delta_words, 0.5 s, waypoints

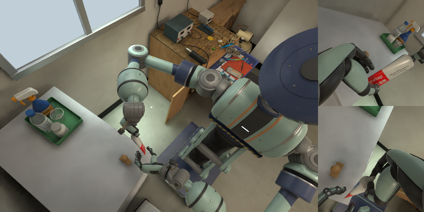R -52 755 255, 37 87 -33, -67 49 55, 1, tips 18 34 106, 19 56 109, 7 45 63, -10 43 56. L -7 827 195, -31 41 86, 89 -20 42, 36, tips 15 -21 124, 21 -72 126, 4 -72 125, -12 -73 121. Camera 1785, 7 88 47, 100 -8 0

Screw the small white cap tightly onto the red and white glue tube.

R left 42 up 10 away 28 tipaway 2 tipleft 3 close 1t502515492i503484489m500500500r500500500 L right 37 up 50 near 67 tipaway 0t500500500i500500499m500500499r500500500
